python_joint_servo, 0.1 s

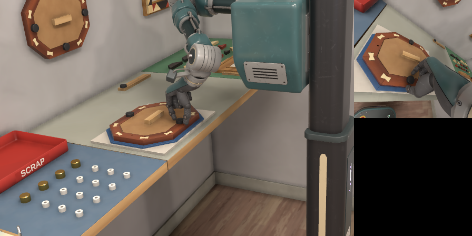R joints 95 4 -111 135 60 -106 152, 324 46 43, 3 -1 -100, 94 -33 3, 21, tips 15 21 124, 16 71 126, 6 44 66, -10 42 58, -22 41 53. Torso joints 677. Base. Camera -379 1159 577, 50 -78 -38, -86 -50 -9
arm.servo_j([1.666, 0.066, -1.946, 2.354, 1.053, -1.842, 2.648])
arm.gripper.move(0.021)
arm.move_thumb(0.015, 0.021, 0.124)
arm.move_index(0.016, 0.071, 0.126)
arm.move_middle(0.006, 0.044, 0.066)
arm.move_ring(-0.010, 0.042, 0.058)
arm.move_little(-0.022, 0.041, 0.053)
torso.move(0.677)
base.move(0.000, 0.000, 0.000)

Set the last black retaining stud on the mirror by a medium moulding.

arm.gripper.move(0.022)
arm.move_thumb(0.015, 0.022, 0.124)
arm.move_index(0.016, 0.073, 0.126)
arm.move_middle(0.006, 0.044, 0.072)
arm.move_ring(-0.010, 0.041, 0.063)
arm.move_little(-0.021, 0.041, 0.057)
